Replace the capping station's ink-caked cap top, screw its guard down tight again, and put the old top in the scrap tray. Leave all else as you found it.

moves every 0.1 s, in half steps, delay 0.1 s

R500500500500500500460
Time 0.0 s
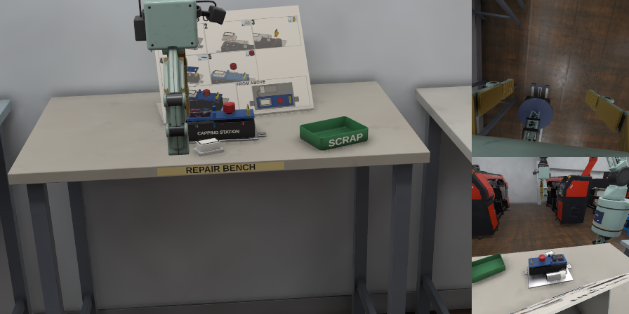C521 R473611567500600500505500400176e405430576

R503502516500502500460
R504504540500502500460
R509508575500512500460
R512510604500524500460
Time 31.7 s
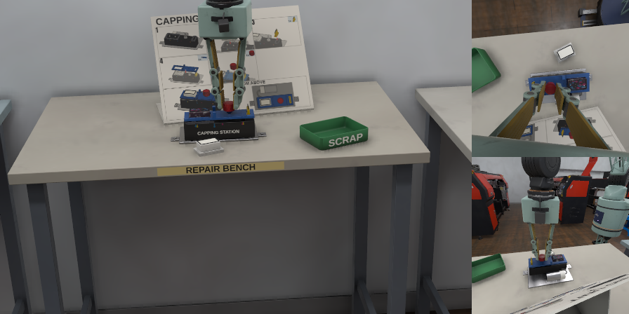C521 R491645723500600500400500504026e423479672

R500500500500420500500
R500500500500420500500
R500500500500420500500
R500500500500420500500
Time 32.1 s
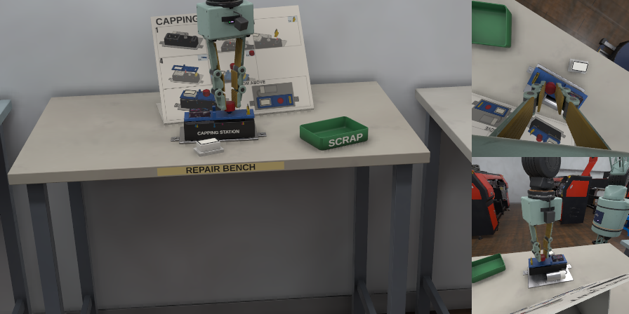C521 R491645723500600500416500446026e423479672

R500500500500420500500
R500500500500422500500
R500500500500422500500
R500500500500420500500
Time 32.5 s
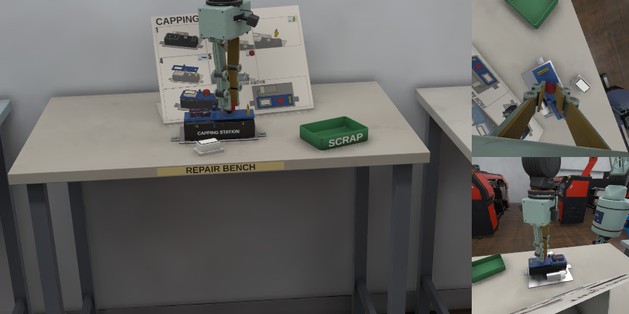C521 R491645723500600500461500408026e423479672

R500500500500420500500
R500500500500420500500
R500500500500420500500
R500500500500420500500
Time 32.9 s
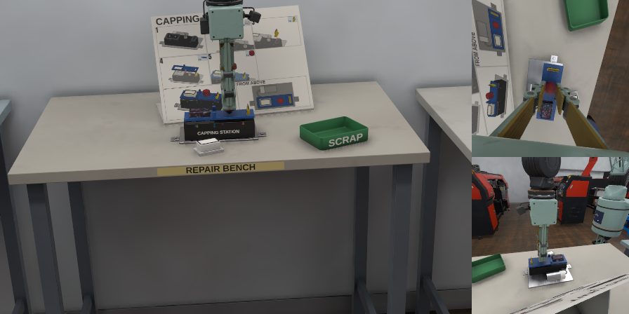C521 R491645722500600500521500402026e423479671

R500500500500422500500
R500500500500422500500
R500500500500420500500
R500500500500420500500
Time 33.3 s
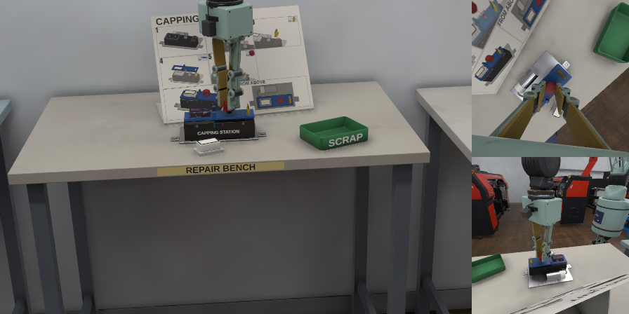C521 R491645722500600500573500431026e423479671

R500500500500420500500
R500500500500420500500
R500500500500420500500
R500500500500420500500
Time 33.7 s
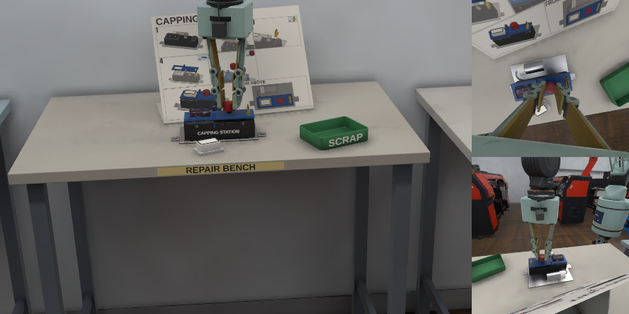C521 R491645722500600500599500486026e423479671

R500500500500422500500
R500500500500420500500
R500500500500420500500
R500500500500420500500
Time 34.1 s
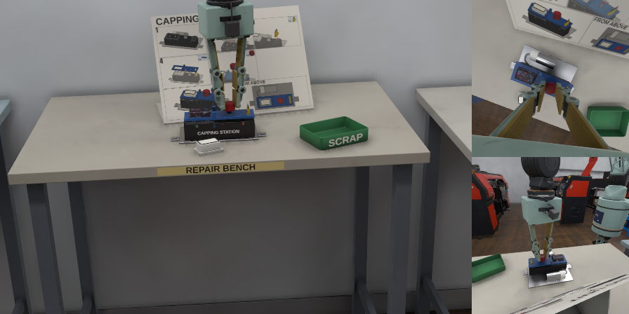C521 R491645722500600500590500544026e423479672

R500500500500420500500
R500500500500422500500
R500500500500420500500
R500500500500420500500
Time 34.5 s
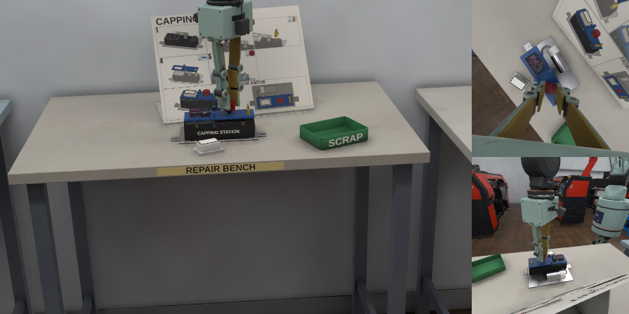C521 R491645722500600500548500588026e423479672

R500500500500420500500
R500500500500420500500
R500500500500422500500
R500500500500422500500
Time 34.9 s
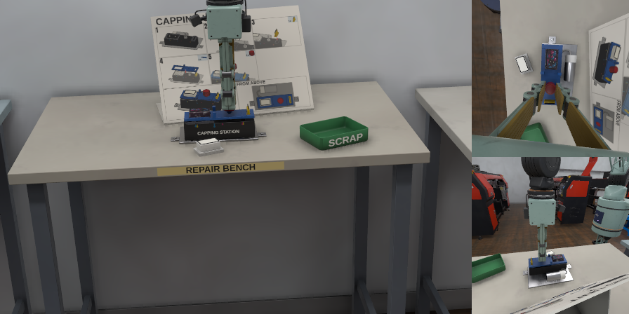C521 R491645723500600500490500600026e423479672

R500500500500426500500
R500500500500452500500
hold
hold
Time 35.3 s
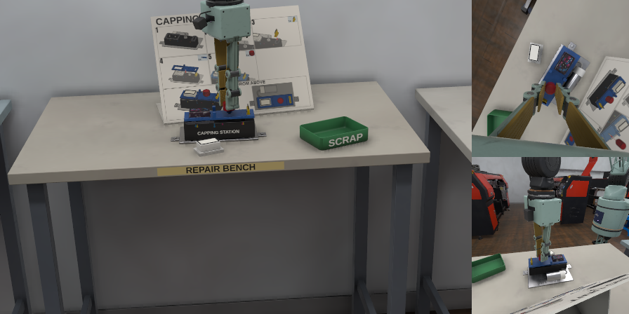C521 R491645723500600500456500590026e423479672

hold
R500500500500502500510
R500500500500508500500
R500500500500536500500
R500500500500566500500
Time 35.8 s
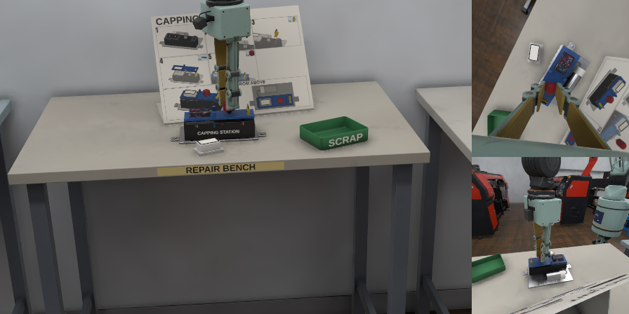C521 R491645723500600500461500592037e423479672

R500500500500580500500
R500500500500580500500
R500500500500582500500
R500500500500582500500
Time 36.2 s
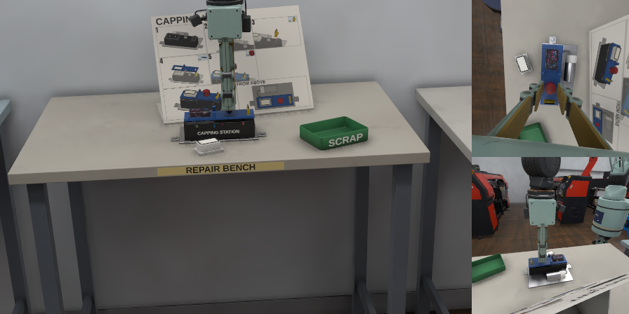C521 R491645723500600500519500598037e423479672

R500500500500580500500
R500500500500580500500
R500500500500582500500
R500500500500582500500
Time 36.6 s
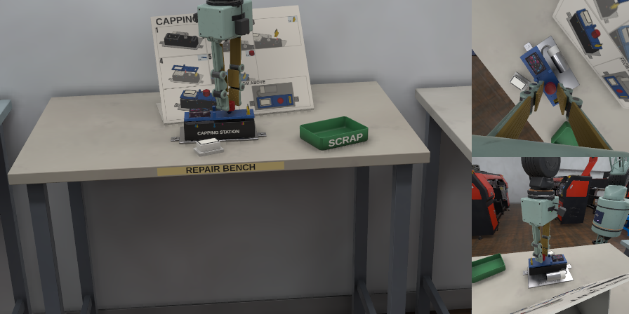C521 R491645722500600500573500569037e423479672

R500500500500580500500
R500500500500580500500
R500500500500580500500
R500500500500582500500
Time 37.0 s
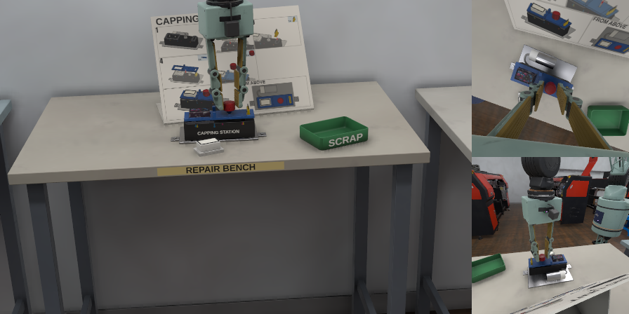C521 R491645722500600500599500514037e423479671

R500500500500582500500
R500500500500564500463
R500500500500530500500
R500500500500490500500
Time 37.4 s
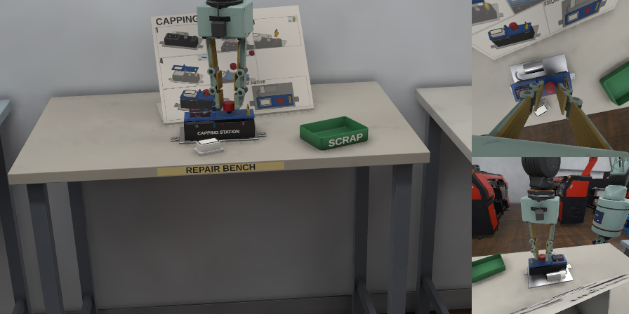C521 R491645722500600500593500463033e423479671

R500500500500452500500
R500500500500426500500
R500500500500418500500
R500500500500418500500
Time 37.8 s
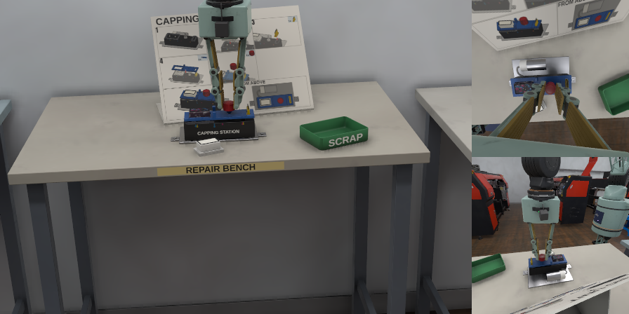C521 R491645722500600500600500501026e423479671

R500500500500420500500
R500498500500418500500
R500498500500418500500
R500498500500420500500
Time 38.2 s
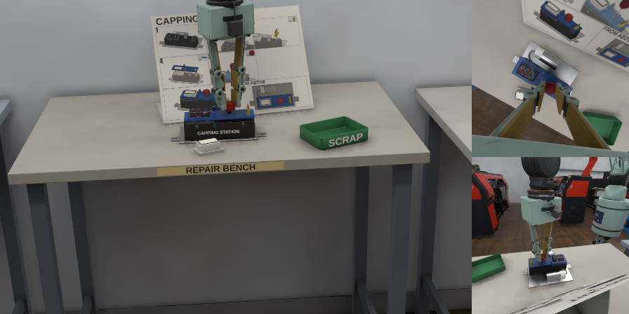C521 R491645722500600500581500559026e423479671

R500496500500420500500
R500496500500418500500
R500494500500418500500
R500494500500420500500
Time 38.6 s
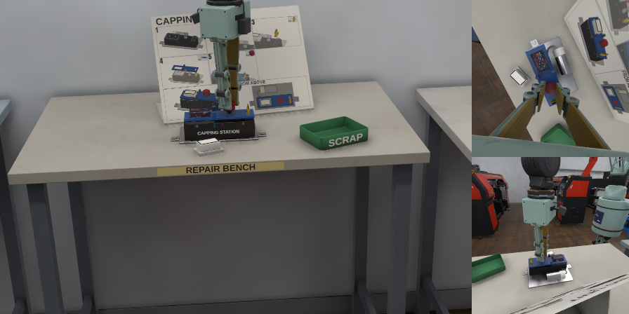C521 R491645722500600500532500595026e423479671

R500494500500420500500
R500500500500418500500
R500500500500420500500
R500498500500446500500
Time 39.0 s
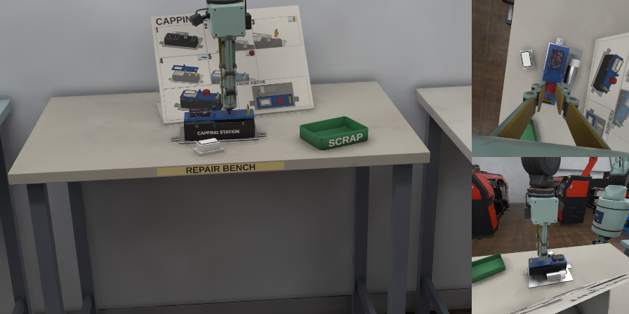C521 R491644723500600500471500596026e422478671

hold
hold
R500502500500500500500
hold
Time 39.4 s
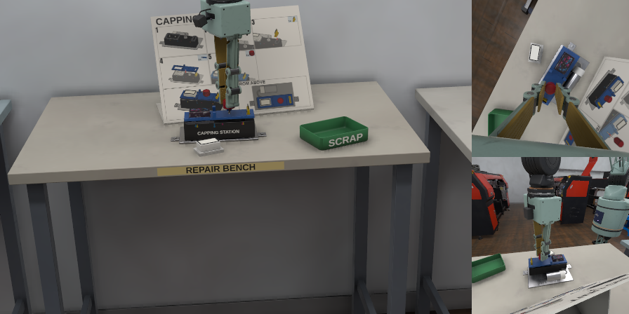C521 R491644723500600500456500590026e422478671

R500498500
R501484497
R503468492500504500500
R513468475500530500500
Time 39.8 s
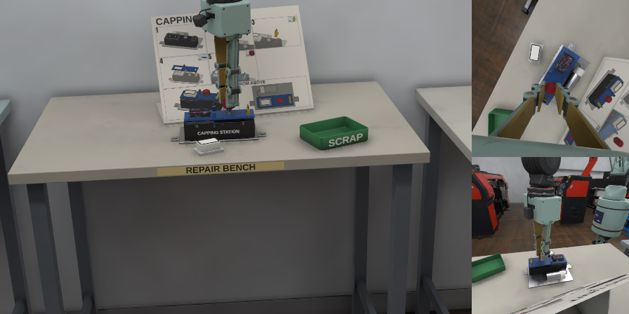C521 R491642722500600500456500590026e421476670

R524482455500560500500
R529500446501578502500
R527510447500586500500
R523520453498588501500
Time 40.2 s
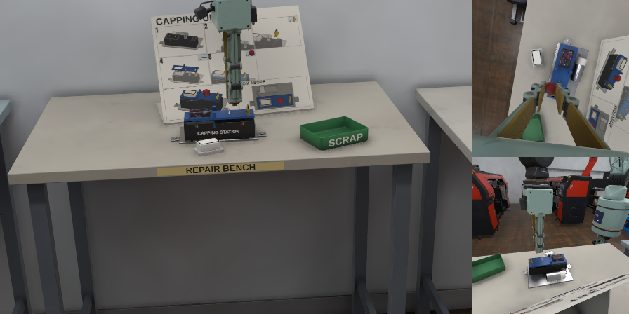C521 R496639713500600501501499600026e425474663

R521526458497586499500
R521534463497586499500
R518538466499586498500
R515542469499586498500
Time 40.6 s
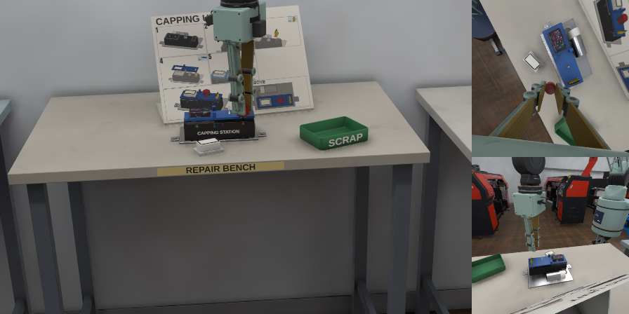C521 R501645704499600500563500578026e430478660

R513544470499586498500
R514546472499582498500
R515548474499576498500
R510546483500554500500
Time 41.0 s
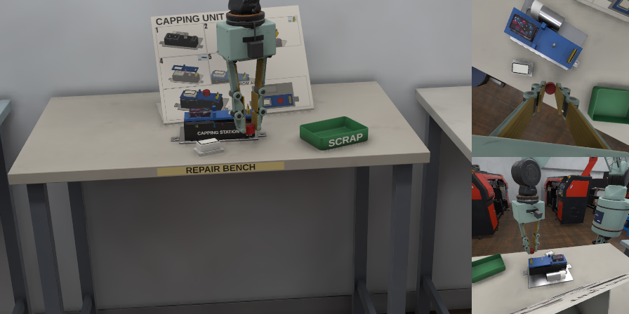C521 R504655698500600500597500526026e435485658

R505534491500526500500
R500520496
R499512498501502497519
hold
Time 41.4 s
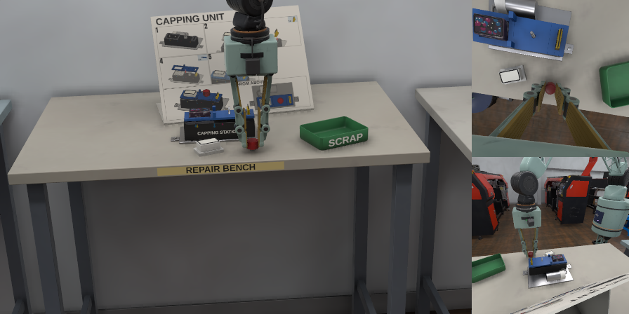C521 R505662696499600500600501507026e437488658

hold
hold
R502500499
hold
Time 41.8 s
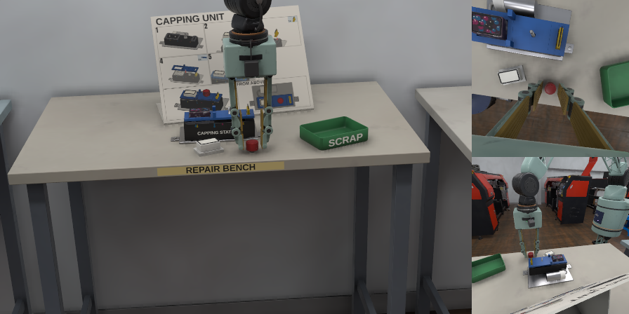C521 R505662696500600500600500507046e437488658

hold
hold
R499474503
R496450506500506500526
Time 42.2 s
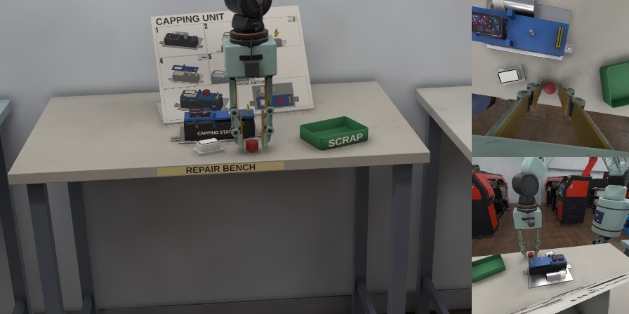C521 R505661696500600500600500507046e437487658

R485436515500532500500
R476442526498558501500
R470450532499572503500
R469456535499576503500
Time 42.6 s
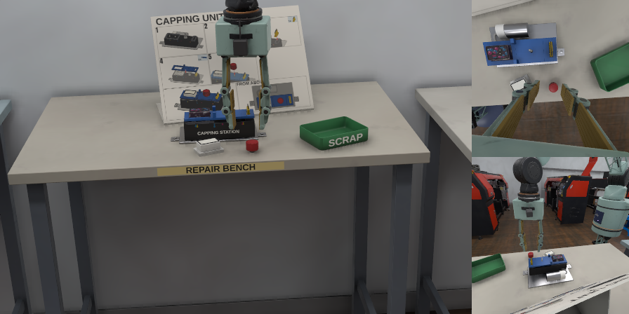C521 R501647701501600500595499470072e430477659

R468468536499576503500
R466476541500574500500
R465484544500574500500
R463492545501574502500
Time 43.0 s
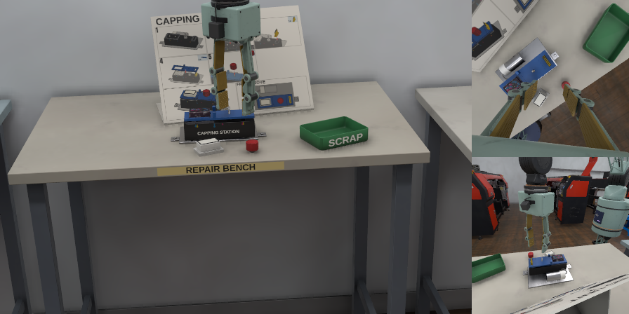C521 R493642709501600500564499423072e424473664

R461498545501574502500
R460502544501572502500
R460514544501562502500
R466530541501548502500
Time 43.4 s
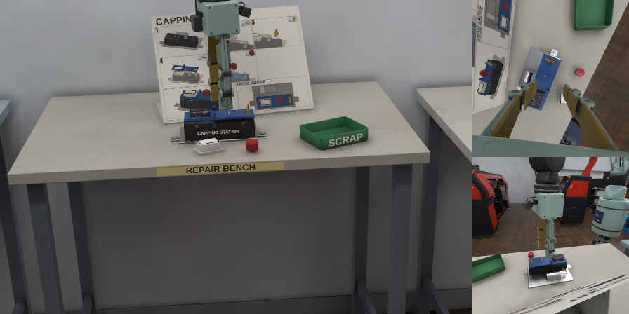C521 R485643719500600500516500401072e419473670

R478536525501526502500
R492530508
R502520499502500499500
R502510499502500499500
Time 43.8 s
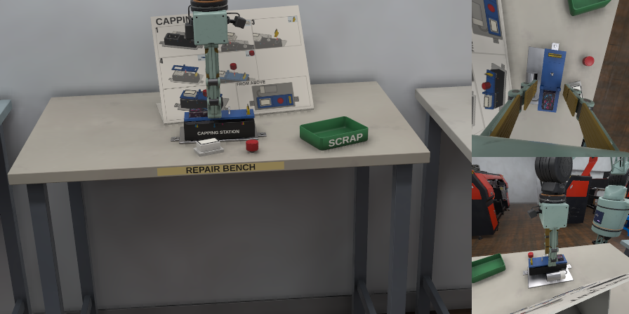C521 R482649722500600499504499400072e420477674

R500504500
hold
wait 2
R500500500500500500460
R500500500500500500460
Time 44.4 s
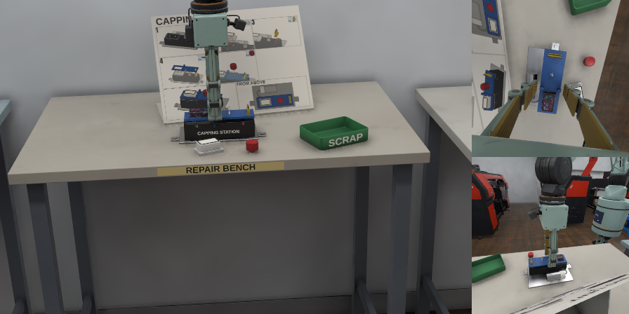C521 R482649722500600500504500400072e420477674

R500500500500500500460
R500500500500500500460
R500500500500500500490
R500500500500500500490
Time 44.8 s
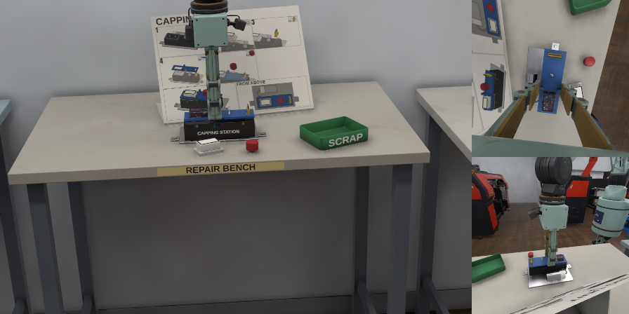C521 R482649722500600500504500400054e420477674

R500492500500500500490
R500476500
R495460498
R486454493
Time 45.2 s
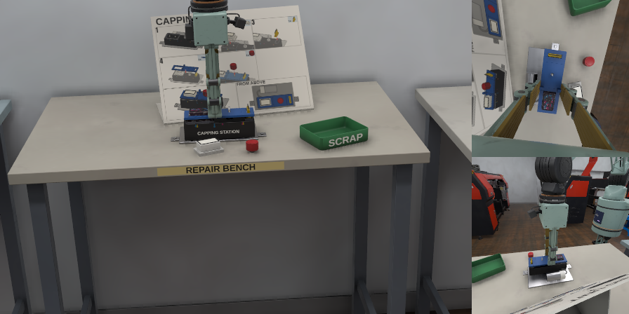C521 R482646722500600500504500400054e418474672

R462464482
R427480468
R403496457
R392504451
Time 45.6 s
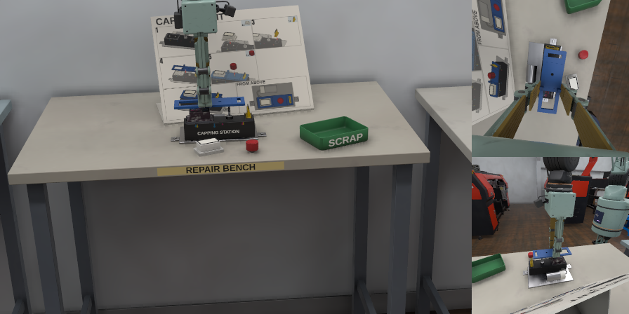C521 R471640717502600501504501400054e410462669

R389512450
R391520449
R399540454
R413564459
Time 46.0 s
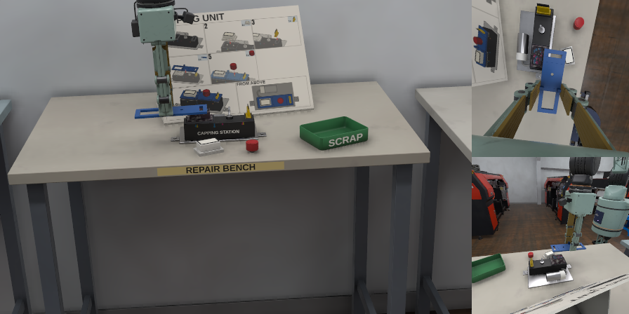C521 R447644707502600501504501400054e403455669

R432578469
R453578477
R473562488
R489540494
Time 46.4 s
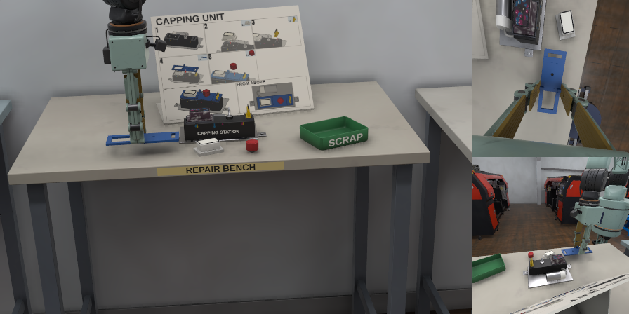C521 R434659700501600500504500400054e406464676

R495522498
R499512498
R500506500500500500517
hold
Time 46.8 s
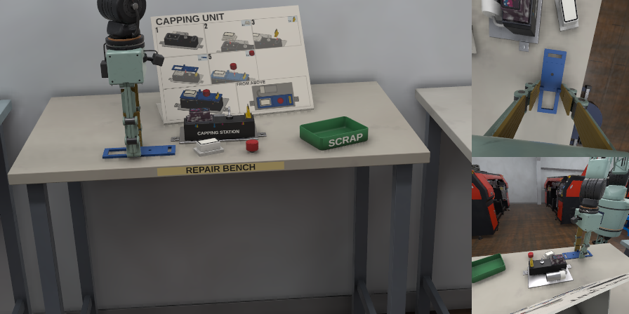C521 R433664700500600500504500400054e408466677

hold
hold
hold
hold
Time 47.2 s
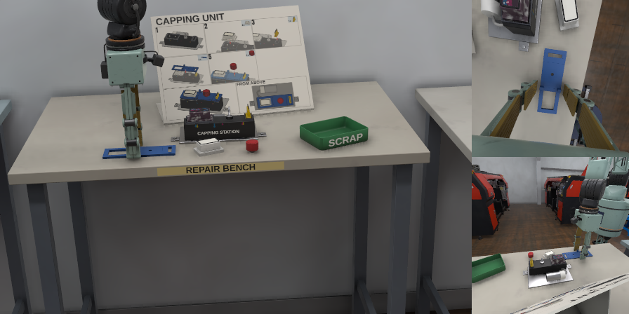C521 R433664700500600500504500400072e408467677

R503476501
R511450506500500500478
R539436520
R572438541
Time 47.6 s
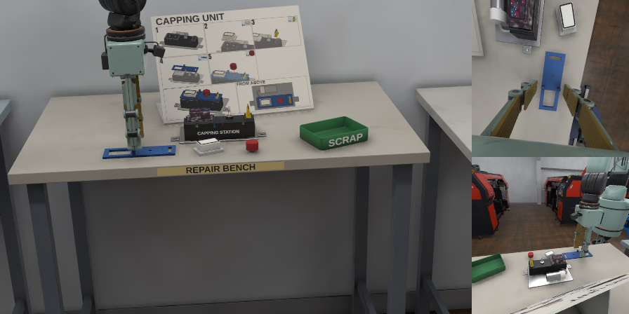C521 R437655702501600500504500400061e405461673

R593444553
R601448556
R606460559
R605472557
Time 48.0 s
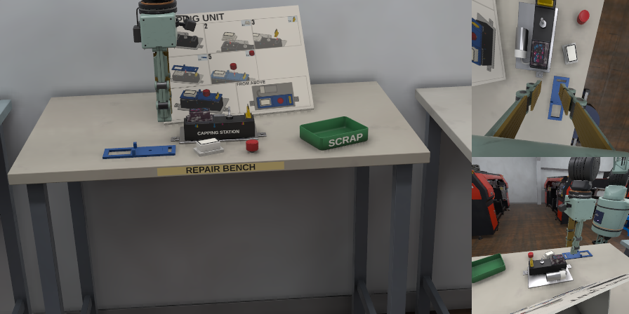C521 R458644714499600499504499400050e408462671

R589500549
R567526539
R538538523
R514532507
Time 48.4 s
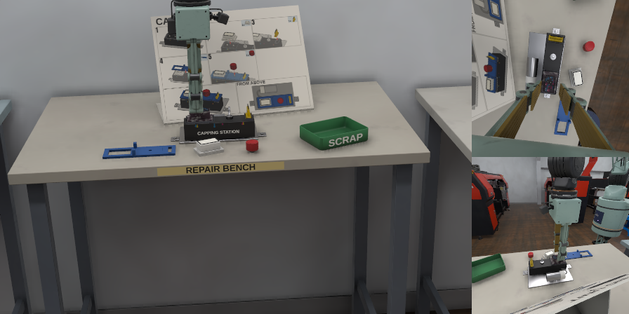C521 R472647722498600498504499400050e415472674

R502520499
R499512498503500497460
R500506500501500497460
R499502498502500499460
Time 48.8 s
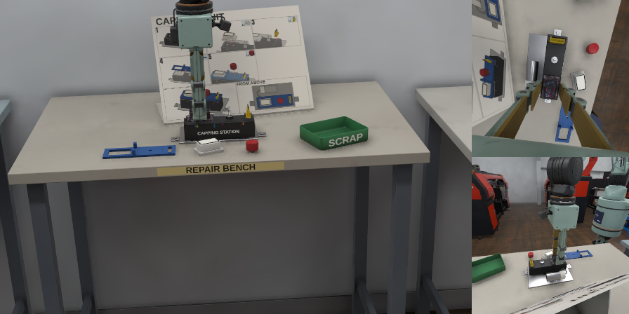C521 R473650722500600500504500400039e416473675

R498502501500500500460
R500502500500500500500
hold
hold
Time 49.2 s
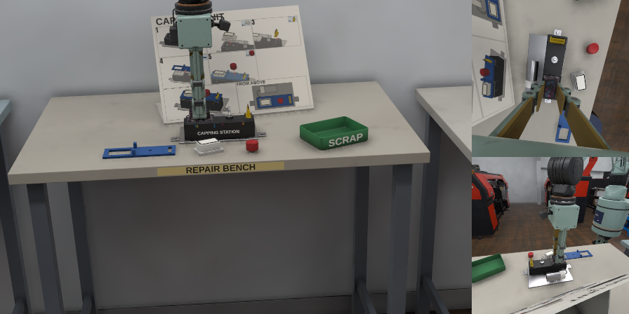C521 R473650722500600500504500400030e415473675

hold
hold
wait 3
R504478498
R514456498
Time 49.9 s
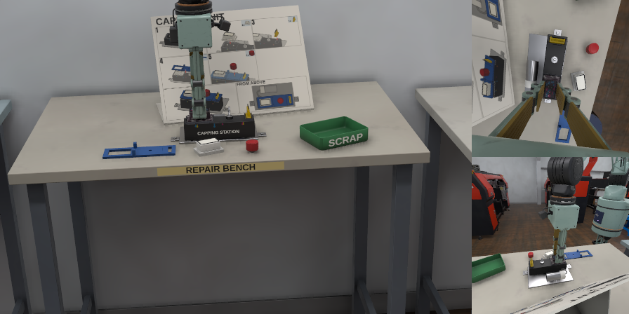C521 R473649722500600500504500400030e415472674

R554442494500494500500
R594452490500488500500
R620474485499484503500
R630492483500482500500
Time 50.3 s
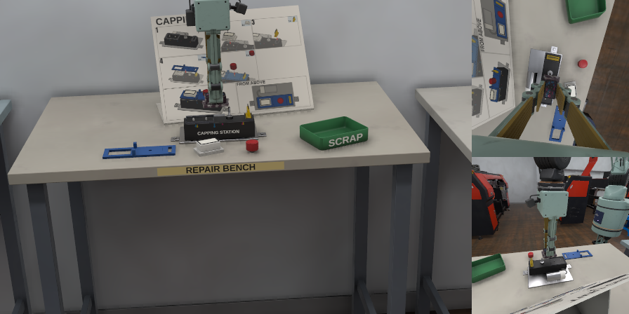C521 R490638719499600499512500401030e421474669

R633502486501480497500
R633504486502480495500
R633514484502480495500
R631528485502480495500
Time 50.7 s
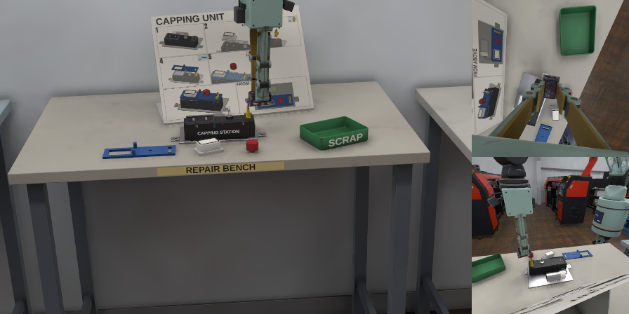C521 R518639716497600499527500404030e435491665

R629538485502480495500
R623538486501480493500
R610534487501484493500
R597532488501488493500
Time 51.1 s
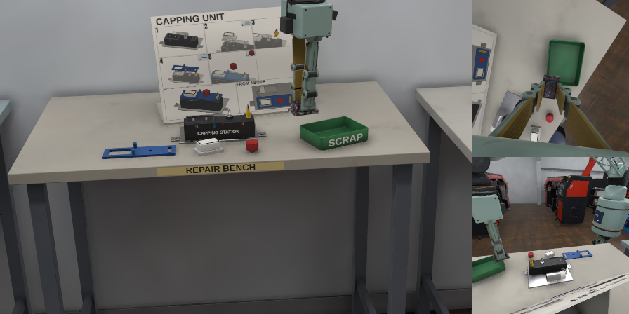C521 R543646713497600499540500408030e449518662

R575524491501492493500
R550518496
R530508498
R517506499
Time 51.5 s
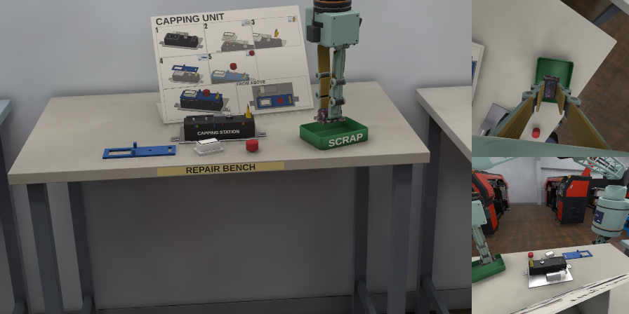C521 R555649711499600500543500410030e453534660

hold
R503502501
R502500499
hold
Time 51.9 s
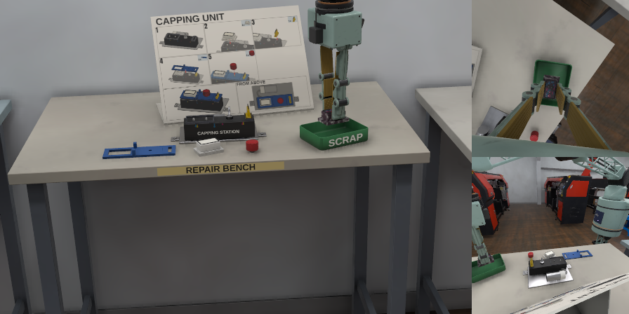C521 R556650711500600500543500410030e454535660

hold
hold
R500526500
R500550500
R501556502
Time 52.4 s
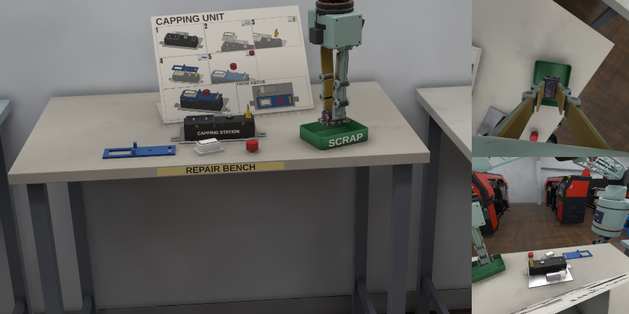C521 R556653711500600500543500410030e454539660

R501538502
R500522500
R500514500502500499515
R500502500
